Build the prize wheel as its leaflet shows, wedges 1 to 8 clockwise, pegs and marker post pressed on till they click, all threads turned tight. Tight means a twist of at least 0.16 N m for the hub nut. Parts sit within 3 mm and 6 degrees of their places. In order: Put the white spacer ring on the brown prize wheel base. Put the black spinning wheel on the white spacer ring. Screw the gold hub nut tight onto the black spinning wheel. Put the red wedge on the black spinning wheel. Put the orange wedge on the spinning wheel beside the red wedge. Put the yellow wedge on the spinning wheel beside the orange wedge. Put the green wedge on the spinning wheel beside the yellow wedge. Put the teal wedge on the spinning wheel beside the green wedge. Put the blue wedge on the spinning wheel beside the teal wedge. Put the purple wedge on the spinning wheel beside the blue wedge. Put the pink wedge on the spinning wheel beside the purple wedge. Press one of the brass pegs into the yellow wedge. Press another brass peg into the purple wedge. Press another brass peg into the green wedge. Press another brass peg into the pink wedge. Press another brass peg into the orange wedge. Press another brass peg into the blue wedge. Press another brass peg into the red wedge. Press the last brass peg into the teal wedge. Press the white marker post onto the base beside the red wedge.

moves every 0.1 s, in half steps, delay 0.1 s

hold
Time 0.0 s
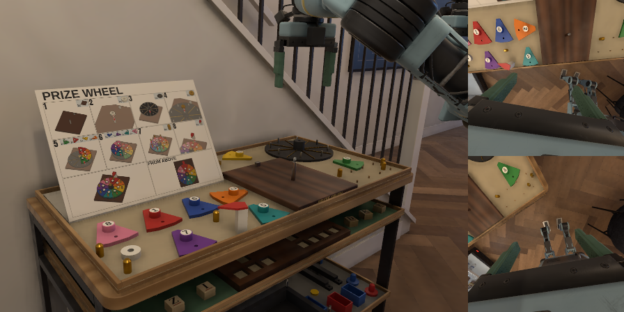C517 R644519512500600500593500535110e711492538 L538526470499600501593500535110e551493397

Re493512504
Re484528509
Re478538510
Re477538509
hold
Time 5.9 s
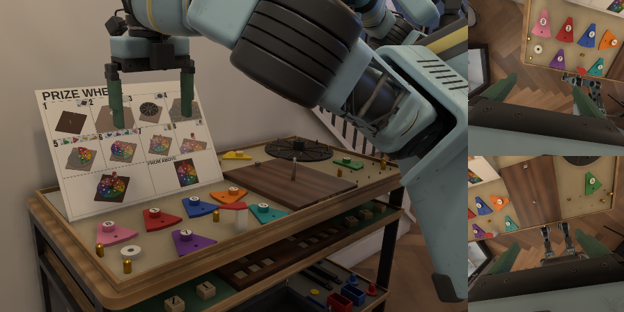C517 R561519496499600500578500563110e611500543 L466534410500600505579497561110e512501349

L487534473502506499500e502534483
L487538475504508498500e500536484
L487540480504508498500e500536487
L489542483502510499500e497538490
L489544488502512499500e494540494
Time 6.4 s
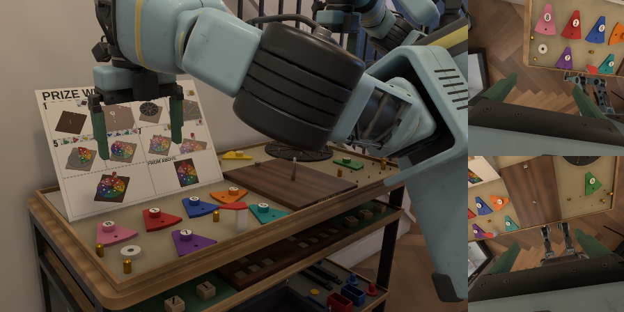C517 R561519496499600500578500563110e611500543 L463545403502600509583494556110e512511345

L491544491504512498500e494536497
L491544496504514498500e495538496
L491544500502516499500e491536500
L491544505500516500500e490534503
L490542507500518500500e488532507
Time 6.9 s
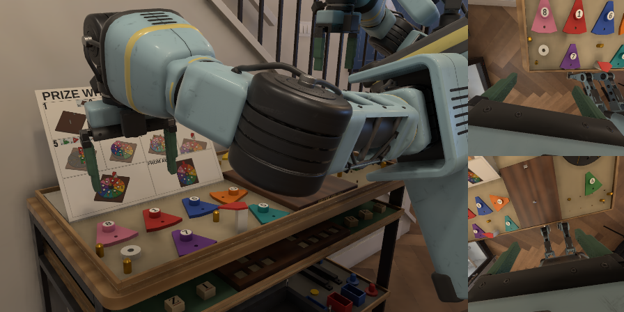C517 R561519496499600500578500563110e611500543 L460557401505599511589491544110e510521344

L492540511500520500500e485530510
L493536513500518500500e487528509
L492534515500518500500e487526509
L492532515498520501500e484520513
L500500500500500500500e499500503
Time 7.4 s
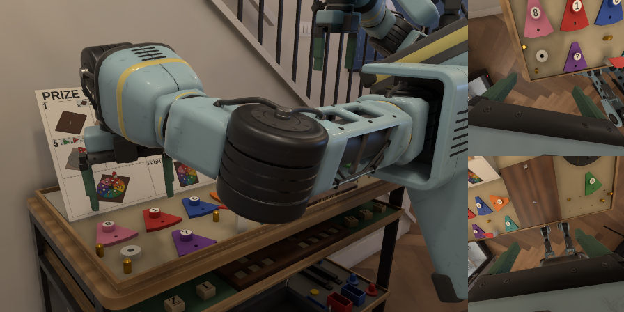C517 R561519496499600500578500563110e611500543 L458568405507599510596491527110e507529346

hold
hold
hold
hold
hold
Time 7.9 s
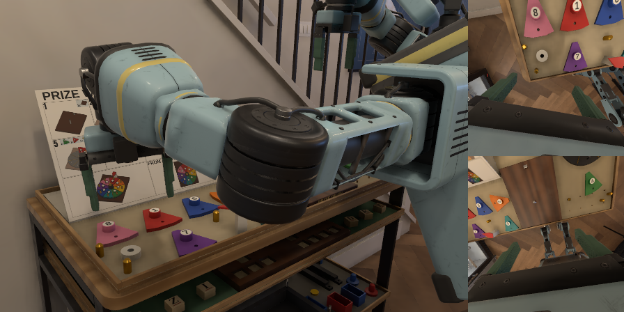C517 R561519496500600500578500563110e611500543 L458567404507599510595491529110e507529346

hold
Le504486498
hold
L500502500e505478497
L500502500e507472496
Le507476496
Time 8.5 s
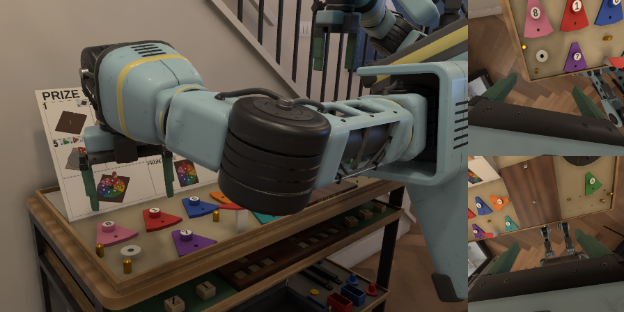C517 R561519496500600500578500563110e611500543 L458567404506599510595491529110e508526346

Le503476501
L500500500e504476500
Le504476500
L502502499502500499500e506476499
Le505470502
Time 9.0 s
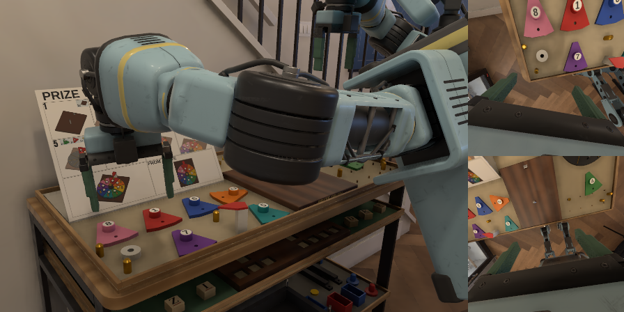C517 R561519496500600500578500563110e611500543 L458567404506599510595491529110e509519346

Le505466504
Le506464506
Le506466506
L499500498e507462508
Le507458510
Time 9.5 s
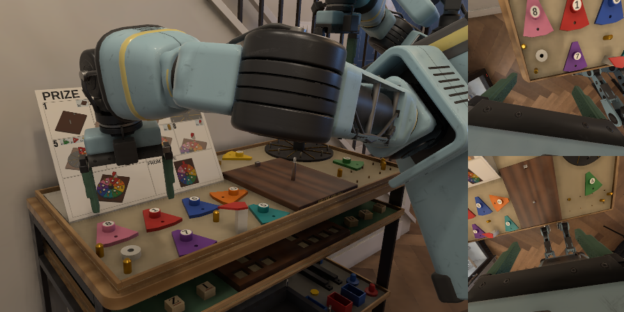C517 R561519496500600500578500563110e611500543 L458567405507599510595491529110e510511347

Le507458512
L502500499e508456514
Le506460515
hold
hold
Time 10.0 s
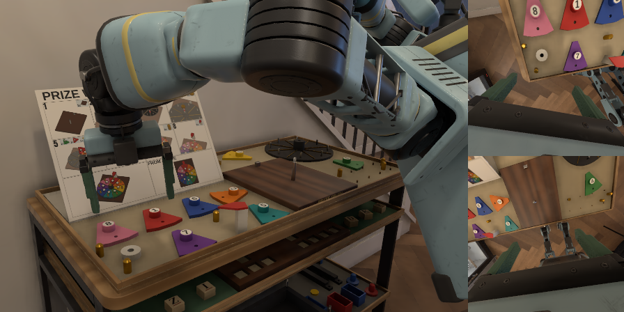C517 R561519496500600500578500563110e611500543 L458567404507599510595491529110e512499350

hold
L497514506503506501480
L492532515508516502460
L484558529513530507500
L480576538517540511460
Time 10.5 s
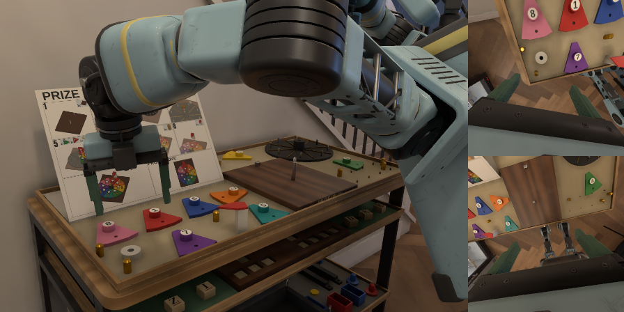C517 R561519496499600500578500563110e611500543 L457570406506599513597491523092e511501350

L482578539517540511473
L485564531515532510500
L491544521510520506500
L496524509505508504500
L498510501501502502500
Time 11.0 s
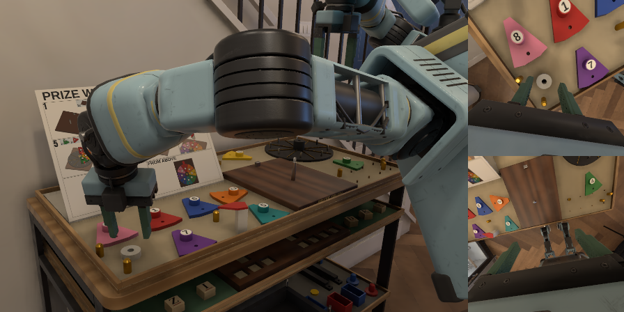C517 R561519496500600500578500563110e611500543 L453588415504597524600498492050e505513352

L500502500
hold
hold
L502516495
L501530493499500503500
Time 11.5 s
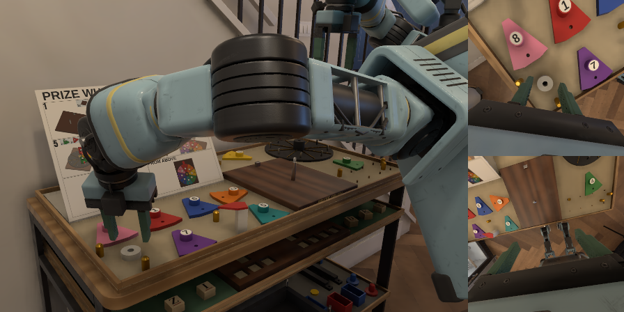C517 R561519496500600500578500563110e611500543 L452589415503597525600499491050e504513352

L500530496
L501524497
L499516498
L499510498
hold
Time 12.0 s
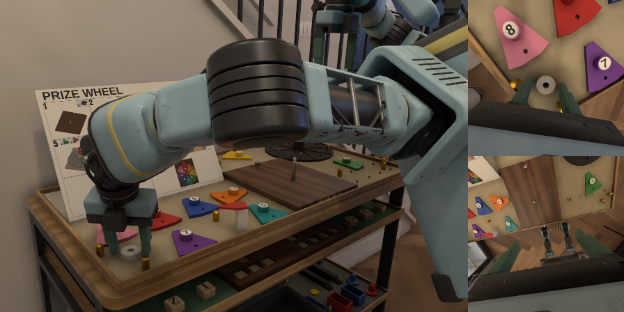C517 R561519496500600500578500563110e611500543 L452596414502597524600500491050e504515352

hold
L500500500500500500472
hold
hold
hold
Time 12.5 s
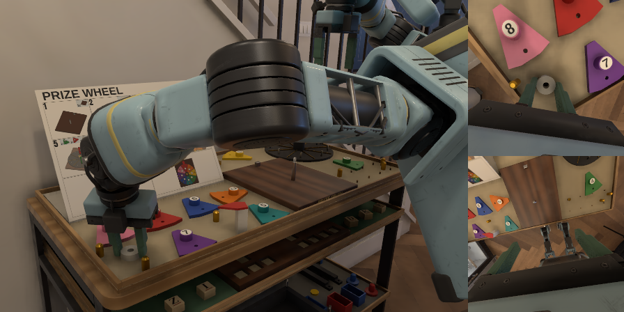C517 R561519496500600500578500563110e611500543 L452596414502597524600500491035e503515352

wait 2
R503498519e516492509 L501484502
R507496542e533484519 L506466506
R514494577e558476532 L529454528500504500500
R520492605e581464536 L552452554500506500500
R525492625e592458532 L571456573500506500500
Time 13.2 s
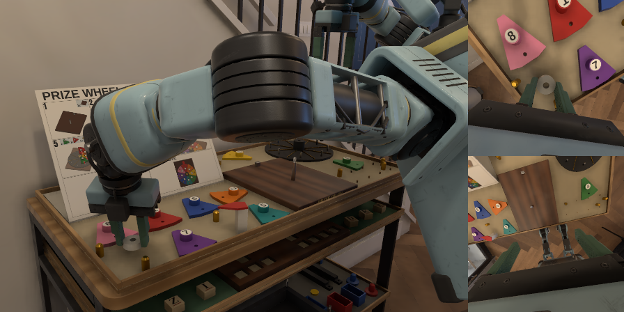C517 R562518505500600500578500563110e618496547 L455590416503597524599500489034e505512351

R524492633e582470526 L580464582500506500500
R523492635499500498500e567488523 L584470584499508498500
R521496632e552496517 L582476585499508498500
R519502610500500500500e535504515 L579480582500506500500
R515506583e521512514 L576482577502506499500
